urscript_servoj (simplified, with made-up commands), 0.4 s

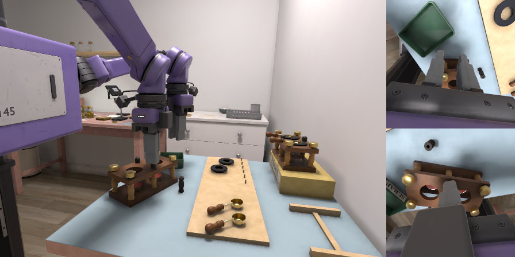R joints 132 1 57 105 -31 -66 103, 381 51 91, 0 0 -100, -14 -99 0, 0. L joints 120 58 64 124 -47 -98 -35, 409 198 116, 0 0 -100, 80 -61 0, 25. Torso joints 672. Base. Camera 535 -414 263, -12 97 -20, 99 13 2
right: servoj([2.2989, 0.0198, 0.9871, 1.8244, -0.5462, -1.1490, 1.8053])
right: rq_move(255)
left: servoj([2.0955, 1.0145, 1.1244, 2.1728, -0.8155, -1.7152, -0.6168])
left: rq_move(187)
set_torso([0.672])
set_base([0.000, 0.000, 0.0000])

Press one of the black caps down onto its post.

right: servoj([2.3591, -0.0430, 1.0700, 1.8772, -0.5015, -1.1436, 1.9107])
left: servoj([2.0975, 1.0134, 1.1257, 2.1680, -0.8097, -1.7186, -0.6190])
set_torso([0.671])
set_base([0.000, 0.000, 0.0002])
